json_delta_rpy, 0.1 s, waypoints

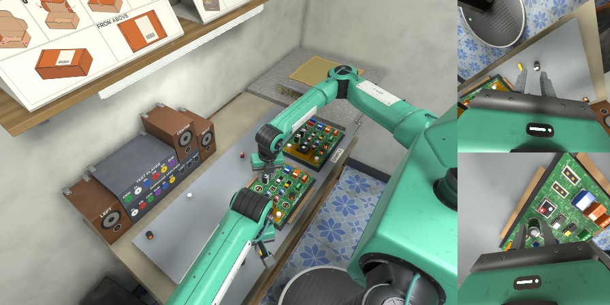R 502 -85 61, 0 0 -100, -71 -71 0, 33. L 362 217 167, 0 0 -100, 66 75 0, 29. Base. Camera 199 467 867, 45 -52 -73, -78 -62 -4

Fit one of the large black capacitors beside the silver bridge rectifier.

{"right": {"position": {"x": -0.4, "y": -0.3, "z": 1.4}, "rotation": {"roll": 0.0, "pitch": 0.3, "yaw": 0.5}, "grip": 0.28}, "left": {"position": {"x": -0.7, "y": -0.4, "z": 0.3}}, "base": {"forward": -0.1, "left": 0.0, "turn_left": 0.0}}
